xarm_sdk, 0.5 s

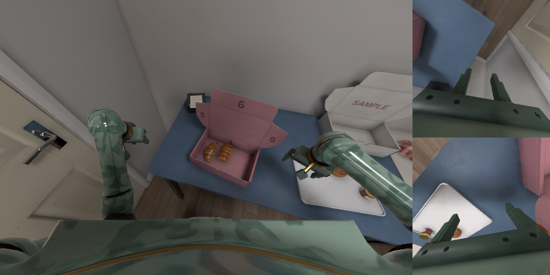R 330 -371 135, 17 -12 -98, 62 78 1, 104. L 431 281 165, 34 1 -94, -3 100 0, 44. Base. Head 0 55. Camera 110 0 654, 57 0 -82, 0 -100 0
right.set_servo_cartesian([330.5, -371.3, 134.7, 179.4, 12.2, 141.2])
right.set_gripper_position(804)
left.set_servo_cartesian([431.0, 280.8, 165.2, -179.8, 19.6, -178.4])
left.set_gripper_position(340)
base.move(0.0, 0.0, 0.0)
head.move(0.0, 55.0)

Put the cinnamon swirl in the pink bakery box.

right.set_servo_cartesian([349.9, -517.6, 127.5, 179.7, 12.3, 131.0])
left.set_servo_cartesian([431.4, 280.9, 165.1, -179.8, 19.6, -178.4])
base.move(0.1, -0.2, 0.0)
head.move(-0.1, 55.0)
